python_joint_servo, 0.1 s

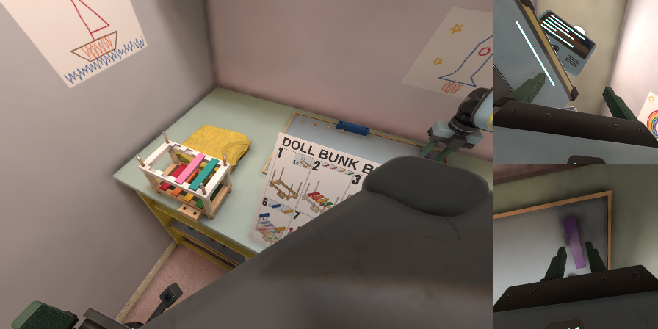R joints 93 87 -106 39 -61 67 -1, 243 -833 40, 0 0 -100, -80 -60 0, 37. L joints 1 6 -28 126 164 -71 26, 224 92 306, 0 -20 98, 76 63 13, 110. Torso joints 440. Base. Head -30 50. Camera 161 -39 548, 56 -32 -76, -50 -87 0
right.servo_j([1.618, 1.518, -1.850, 0.676, -1.068, 1.175, -0.017])
right.gripper.move(0.037)
left.servo_j([0.013, 0.103, -0.483, 2.200, 2.859, -1.247, 0.462])
left.gripper.move(0.110)
torso.move(0.440)
base.move(0.000, 0.000, 0.000)
head.move(-0.525, 0.871)

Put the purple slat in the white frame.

right.servo_j([1.574, 1.509, -1.866, 0.680, -1.015, 1.135, -0.025])
